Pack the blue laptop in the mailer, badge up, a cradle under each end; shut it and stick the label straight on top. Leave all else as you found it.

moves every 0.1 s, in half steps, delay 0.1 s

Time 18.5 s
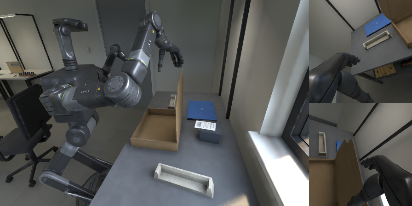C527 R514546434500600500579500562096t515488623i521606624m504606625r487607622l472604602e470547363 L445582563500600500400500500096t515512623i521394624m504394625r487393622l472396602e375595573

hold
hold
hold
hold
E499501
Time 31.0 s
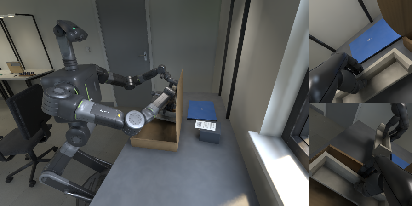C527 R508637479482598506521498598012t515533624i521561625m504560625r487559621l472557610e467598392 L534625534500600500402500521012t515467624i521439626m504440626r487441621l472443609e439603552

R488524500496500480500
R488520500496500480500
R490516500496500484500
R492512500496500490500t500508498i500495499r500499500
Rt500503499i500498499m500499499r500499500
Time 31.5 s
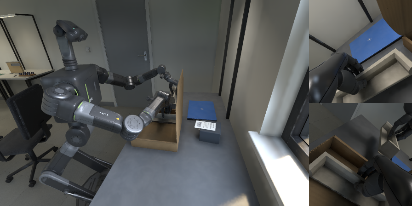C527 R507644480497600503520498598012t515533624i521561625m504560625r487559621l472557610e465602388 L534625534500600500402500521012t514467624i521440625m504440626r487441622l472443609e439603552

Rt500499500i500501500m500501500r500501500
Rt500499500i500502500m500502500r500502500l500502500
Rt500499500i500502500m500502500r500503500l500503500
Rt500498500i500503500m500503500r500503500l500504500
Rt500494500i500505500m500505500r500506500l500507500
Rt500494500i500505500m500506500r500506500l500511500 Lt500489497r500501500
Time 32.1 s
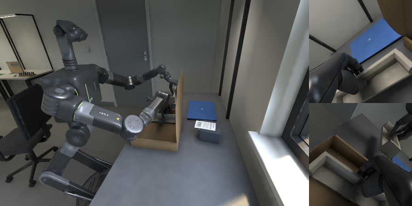C527 R507644480497600502520499598017t515531625i521563625m504563625r487562621l472560610e465602388 L534625534500600500402500521012t514467624i521440625m504440626r487441622l472443609e439603552

Rr500505500l501508500
Rl501505500
hold
hold
R498496498
R498484498
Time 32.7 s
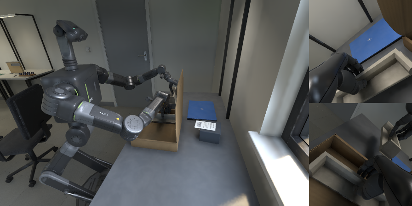C527 R507644480497600502520499598028t515525625i521568625m504569625r487568621l473571610e465602388 L534625534500600500402500521012t514467624i521440625m504440626r487440622l472443609e439603552

R496468496t500498500i500502500m500502500r500503500l500503500
R492454484t500492500i500508500m500507500r500508500l500508500
R485448464500502498500t500487500i500513500m500513500r500513500l500511500
R475462433500504498500t500485500i500515500m500514500r500514500l500513500
R466480409498504498500
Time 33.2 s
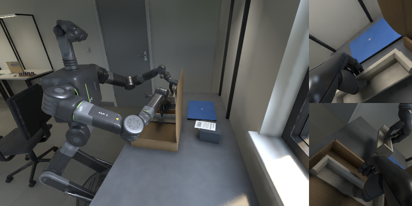C527 R505635475499600502521499598047t515516625i521578625m503578625r487578621l473580610e466600384 L534625534500600500402500521012t514467624i521440625m504440626r487440622l472443609e439603552

R464502401498504498500l500505499e476510403
R466516411498504498500
R475542439
R487562472l500501500
R496564498
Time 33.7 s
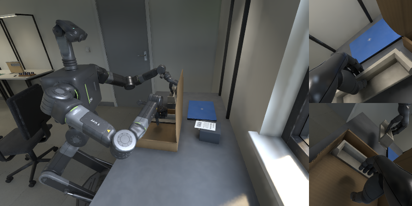C527 R498640455500600501524499597062t515508625i521586625m503585625r487585621l472587609e460603363 L534625534500600500402500521012t514467624i521440625m504440626r487440622l472443609e439603552

R504550512 Lt501489497i500505499m501505498r501502499
R505528524 L498496498
R505510530
R505500532
R507500532m501502500
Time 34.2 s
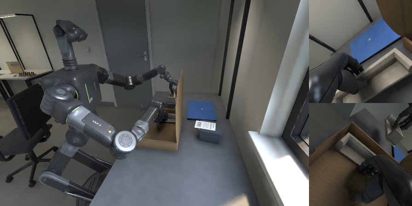C527 R499649460500600500524500597062t515508625i521586625m503584625r487585621l472588609e459608367 L534625534500600500402500521012t515467624i521440625m504440626r488441621l472443609e439603552

R507498532
R507498528
R504498522m500503501
R502498514
R500498506
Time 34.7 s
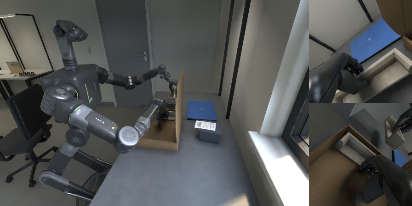C527 R501649467500600500524500597062t515508625i521586625m504585625r487585621l472588609e461607374 L534625534500600500402500521012t515467624i521440625m504440626r488441621l472443609e439603552

Li499506498r500501500
hold
hold
R496496492
R492490482
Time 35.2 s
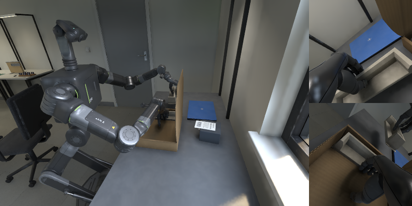C527 R501649468500600501524500597062t515508625i521586625m504586626r487585621l472588609e461607375 L534625534500600500402500521012t515467624i521440625m504440626r488441622l472443609e439603552

R491468470
R491442462500502500500m500499500
R491414464 L492494494
R487398466 L486494486500504500500
R483402458500498500500e513454462 L467490465500514500500
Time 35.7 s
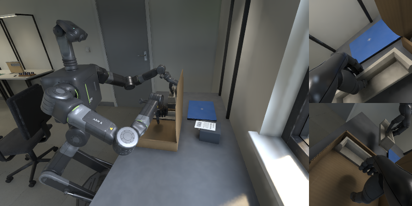C527 R499636461500600501525499597063t515508625i521586625m504586626r487585621l472588609e462604368 L534625533500600500402500521012t515467624i521440625m504440626r488441622l472443609e439603553

R477416443 L447484441498524500500
R471430431500498500500 L428480418496534502500
R466438423500496500500 L418482404494540502500
R466442419 L418484398494544502500
R466442419498496502500 L422488392494548502500
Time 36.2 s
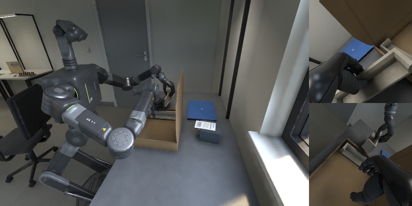C527 R492617445501600501523499597063t515508625i521586625m504586626r487585621l472588609e461595355 L519621516499600497411501545012t515467624i521440625m504440626r488441622l472443609e433606555

R464440419 L426492386494550504500
R464438417500496502500 L431496382494552506500
R464440417 L437496381494554506500
R466440417 L443498377494556506500
R466444421500498500500 L449500377494556506500
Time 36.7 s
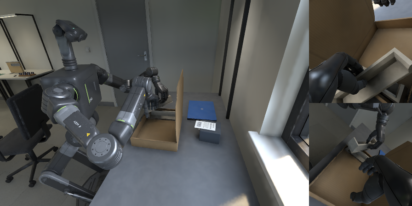C527 R484602425500600501521499598063t515508625i521586625m504586626r487585621l472588609e454588338 L501621487494600494439501580012t515467624i521440625m504440626r488441622l472443609e435609550

R468444425498496500500 L455500375494556506500
R468446427 L461498373496558506500
R468446429500496502500 L467494371496558506500
R468446429 L471492367496558506500
R469448433 L475488365496558508500
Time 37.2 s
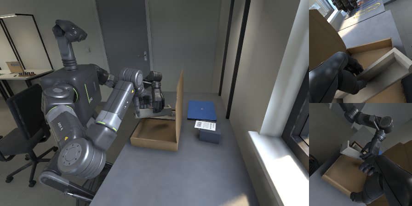C527 R476589406500600501518499598063t515508625i521586625m504586626r487585621l472588609e443580325 L491621455486599495485503599012t515467624i521440625m504440626r488441622l472443609e448611532

R473454439498498500500 L479484372498556506500e566456395
R475460449 L483482384500550506500e562436413
R481468464500498500500 L488484414500536504500e546442431
R486478478 L493486446498524502500
R492488492 L497492476
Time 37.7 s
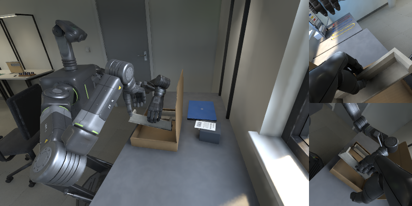C527 R471580393500600501517499599063t515508625i521586625m504586626r487585621l472588609e433575317 L487618428480598502525503597012t515467624i521440625m504440626r488441622l472443609e464600508

L498496494498504500500
hold
hold
hold
hold
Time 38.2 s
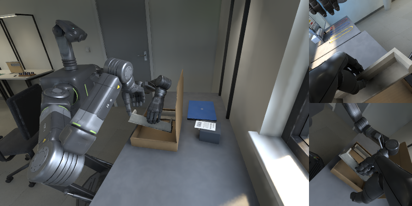C527 R470578392500600501516499599063t515508625i521586625m504586626r487585621l472588609e432574316 L487617425480598502530504595012t515467624i521440625m504440626r488441622l472443609e465599504

hold
R498498504 L498498504
hold
L498498504
R498498504
hold
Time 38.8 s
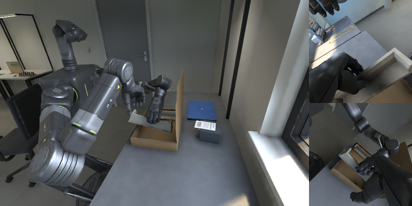C527 R470579392500600501517499599063t515508625i521586625m504586626r487585621l472588609e432574316 L486617425480598502530504595012t515467624i521440625m504440626r488441622l472443609e464599504

hold
L506502500
L514508498
L526518495
L532528493
L528538495
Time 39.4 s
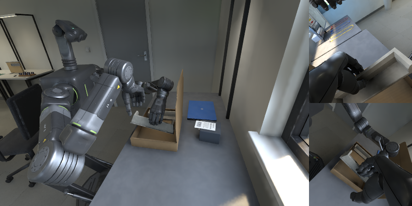C527 R470579392500600501517499599063t515508625i521586625m504586626r487585621l472588609e432574317 L490620424479598502530504595012t515467624i521440625m504440626r488441622l472443609e465598503

L518546496
L508552500500500500500
L502554502
L496552502500500498500
L494548502498500494500
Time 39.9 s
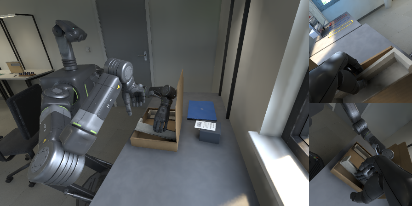C527 R470579392500600501517499599063t515508625i521586625m504586626r487585621l472588609e432574317 L494633423479598502530504595012t515467624i521440625m504440626r488441622l472443609e464601500

L492538504496500488500
L490530506496500482500
L486524506494500480500
L486522504494500480500
L490516504496500486500
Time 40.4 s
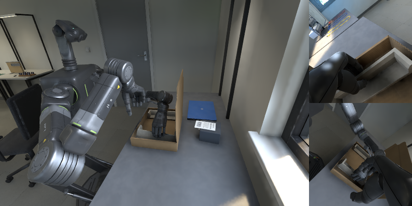C527 R470579392500600501517499599063t515508625i521586625m504586626r487585621l472588609e432574317 L493641424490599500530503595012t515467624i521440625m504440626r488441622l472443609e460608504

L494510502496500490500
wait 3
Lt500492498i500504498m500503498
Lt500497499i500502499m500501499
Lt500501500i500499500m500499500r500499500l500499500
Lt500501500i500499500m500499500r500498500l500498500
Lt500502500i500498500m500498500r500497500l500497500
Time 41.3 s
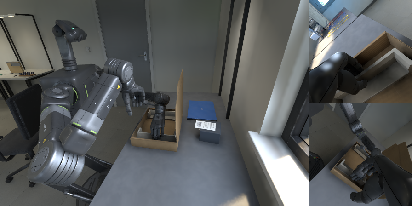C527 R470579392500600501517499599063t515508625i521586625m504586626r487585621l472588609e432574317 L492644424498600497531504595015t516469624i521439625m504439625r488441622l472443609e457611507

L498498502t500502500i500497500m500497500r500497500l500497500
Lt500506500i500495500m500494500r500493500l500493500
Li500495500m500494500r500493500l500492500
Lr500494500l500492500
Ll501494500
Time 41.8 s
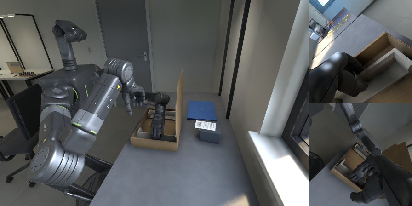C527 R470579392500600501517499599063t515508625i521586625m504586626r487585621l472588609e432574317 L492644424498600497531504595026t515474624i521433625m504433625r488433622l472434610e457611507

L498496502
L498484502
L498470504t500502500i500497500m500497500r500498500l500497500
L502454518t500508500i500492500m500492500r500492500l500492500
L505450536502498498500t500513500i500487500m500487500r500488500l500487500
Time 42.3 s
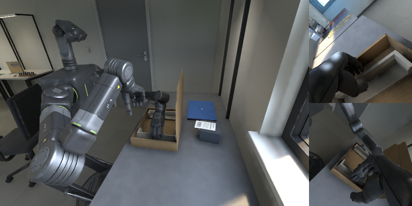C527 R470579392500600501517499599063t515508625i521586625m504586626r487585621l472588609e432574317 L492640424498600497531503595030t515476624i521430625m504430625r488430622l473428610e458610507

L509462566502496498500t500515500i500486500m500486500r500487500l500486500
L512482590502494498500i500490500r500490500
L516498602504494498500e484494576
L516514594504494498500
L519540566
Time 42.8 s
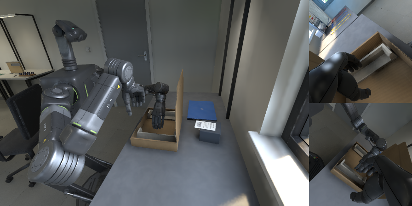C527 R470579392500600501517499599063t515508625i521586625m504586626r487585621l472588609e432574317 L495635443500600499527501596062t515492624i521415625m504415625r488414622l473412610e457607520

L515560530500498500500
L510564502
L504550486
L499530476
L493512470
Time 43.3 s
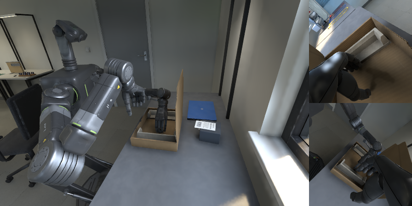C527 R470579392500600501517499599063t515508625i521586625m504586626r487585621l472588609e432574316 L498648447500600500525500597062t515492624i521415625m504415625r488414622l473412610e453611523

L491500468
L489500468
L491500468m500498500
L493500468
L501498468
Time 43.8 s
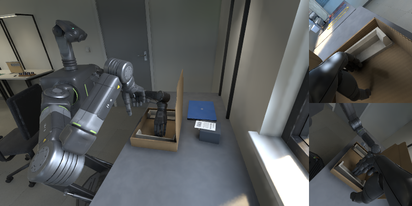C527 R470579392500600501517499599063t515508625i521586625m504586626r487585621l472588609e432574316 L497649439500600500525500597062t515492624i521415625m504416625r488414622l473412610e454612518

L509498464m499497501
R498498502 L515498458m499497501
L517498454m499497501
L509498446
L497498442
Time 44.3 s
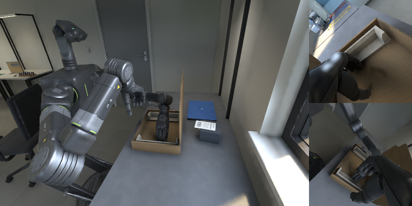C527 R470579392500600501516499599063t515508625i521586625m504586626r487585621l472588609e432574316 L500649428500600500525500597062t515492624i521415625m504415626r488414622l473412610e457610509

L485500436m500497500
L481500432
L480498428e507488450
L480498430e515474456
L479498432m500497500e519464460
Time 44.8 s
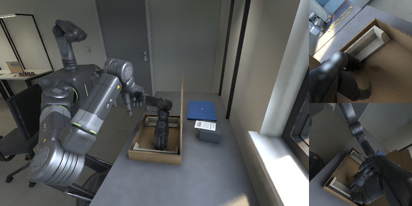C527 R470579392500600501517499599063t515508625i521586625m504586626r487585621l472588609e432574316 L496649411500600500525500597063t515492624i521415625m504415625r488414622l473412610e459609496

L481498436e517462460
L483498446e515466464
L487498458e511472470
L491498472e508480478
L492498482e504486484
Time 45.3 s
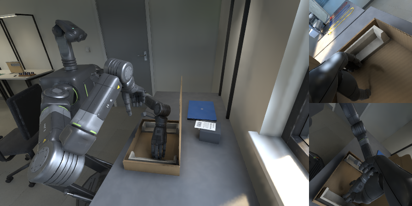C527 R470579392500600501517499599063t515508625i521586625m504586626r487585621l472588609e432574317 L493649397500600500525500597063t515492624i521415625m504414625r488414622l473412610e463600487

Le502492492
hold
hold
L500496510m501499500
L502490518e510488516
L503472528m500501500e519468532
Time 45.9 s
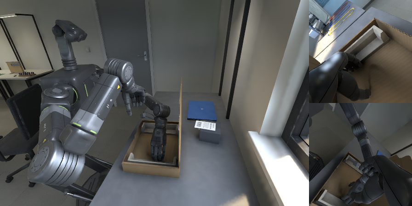C527 R470579392500600501517499599063t515508625i521586625m504586626r487585621l472588609e432574317 L492649396500600500525500597063t515492624i521415625m504413625r488414622l473412610e464598486

L505448534e527450541
L505422532500498500500m500502500e525444537
L503404524500496500500m500501500e521444528
L506396508500490500500
L506398496500484500500
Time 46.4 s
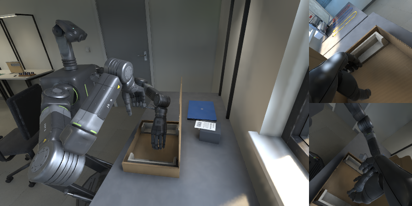C527 R470578392500600501517499599063t515508625i521586625m504586626r487585621l472588609e432574317 L494635403500600500524500597063t515492624i521415625m504414625r488414622l473412610e469587495

L506420490500482500500
L506446488500482500500
L502472494
hold
L498498502
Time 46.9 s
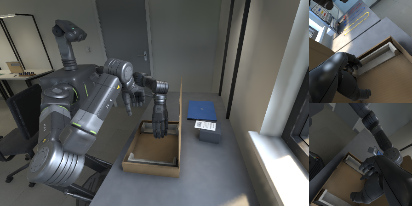C527 R470579392500600501517499599063t515508625i521586625m504586626r487585621l472588609e432574317 L496618401500600500512500599063t515492624i521415625m504414625r488414622l473412610e471578495

hold
hold
B500502499
B501508494
B502516488
B503525481
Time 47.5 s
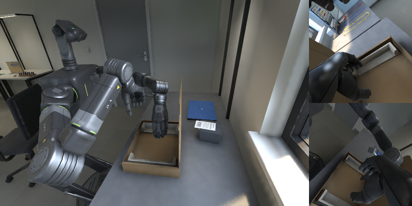C527 R470579392500600501517499599063t515508625i521586625m504586626r487585621l472588609e432574318 L495618400500600500511500599063t515492624i521415625m504414625r488414622l473412610e472578496

B505534475
B506542470
B507549465
B508554460
B509559456
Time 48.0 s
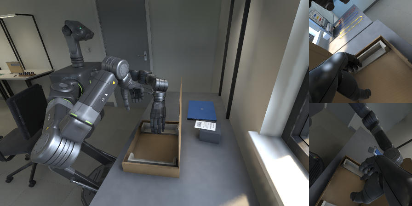C527 R467579405500600501527499596063t515508625i521586625m504586626r487585621l472588609e422574333 L493618410500600500522500598063t515492624i521415625m504414625r488414622l473412610e479579508

B510563453
B511566452
B512568449
B511569449
B511569449
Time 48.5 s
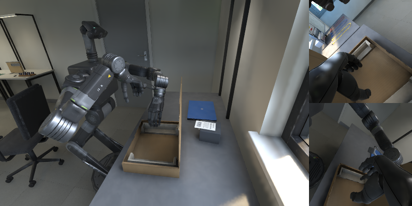C527 R465578425501600501544499590063t515508625i521586625m504586626r487585621l472588609e408574363 L492618426500600500539500592063t515492624i521415625m504414625r488414622l473412610e496578524

B511566451
B511564452
B509561455
B508555459
B508549464
